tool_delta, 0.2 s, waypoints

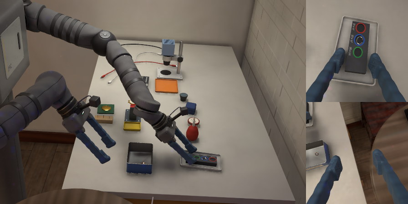R -90 760 946, 63 77 -9, -14 -1 -99, 60. L 201 913 1137, 70 71 -8, -11 0 -99, 47. Camera 944, 3 52 85, 100 -7 0

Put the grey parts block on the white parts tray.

R500500500 L520494458
